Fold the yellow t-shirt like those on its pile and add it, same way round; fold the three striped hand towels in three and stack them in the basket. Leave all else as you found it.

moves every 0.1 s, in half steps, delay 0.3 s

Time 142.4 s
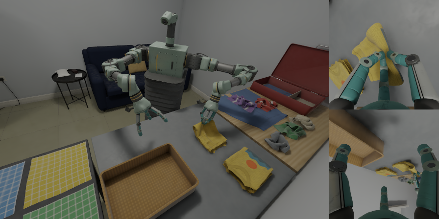C537 R493627383549585480563482575142t500418647i571541647m429541646e425585454 L577649418476591468451517585000t500514647i505499649m496497649e649583477

L504484496
L508472488501500501500
L513460479
L514456478503500503500
L516454476503500503500
L516454476503500503500
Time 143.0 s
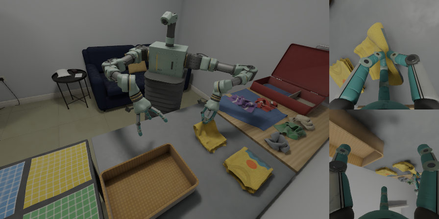C537 R493627383549585480563482575142t500418647i571541647m429541646e425585454 L578647417476592468451517585000t500514647i505499649m496497649e649582477

L516454476504500501500
L514454475503500503500
L513456477504500501500
L513456477503500503500
L514454478503500503500
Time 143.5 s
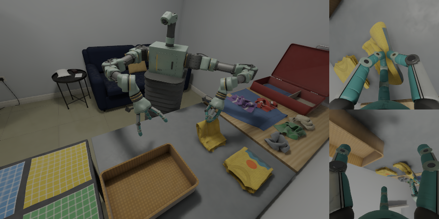C537 R493627383549585480563482575142t500418647i571541647m429541646e425585454 L581639412474592470450514586000t500514647i505499649m496497649e649581477

L516454476503500503500
L516456476503500503500
L516458476506500502500
L516460476506500502500
L514460478506500502500
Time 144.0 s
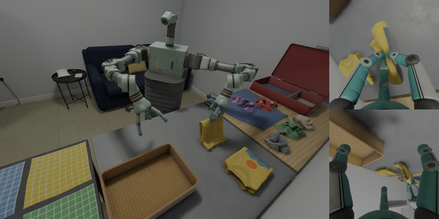C537 R493627383549585480563482575142t500418647i571541647m429541646e425585454 L584632408473592472450512586000t500514647i505499649m496497649e648580476

L514462478506500502500
L514460478504500504500
L516460476504500504500
L514460478504500504500
L516462476506500502500
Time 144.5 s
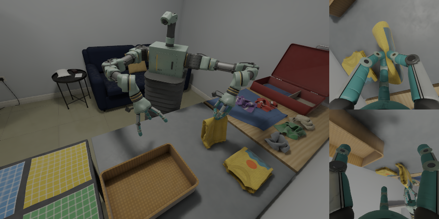C537 R493627383549585480563482575142t500418647i571541647m429541646e425585454 L587624402471593476450507586000t500514647i505499649m496497649e647578473

L514462478506500502500e486478477
L513460477506500502500e484474475
L514460478506500502500
L512456481503492503500
L510452485501484501500
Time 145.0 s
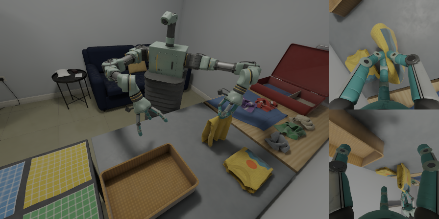C537 R493627383549585480563482575142t500418647i571541647m429541646e425585454 L590618397469593479450503586000t500514647i505499649m496497649e645575470

L509450487500478500500
L508446488500474500500
L506446490500474500500
L505448491500476500500
L505462494500482500500
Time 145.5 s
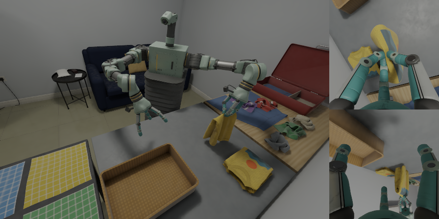C537 R493627383549585480563482575142t500418647i571541647m429541646e425585454 L593610393469593478444500583000t500514647i505499649m496497649e643571468

L503476497
hold
hold
hold
hold
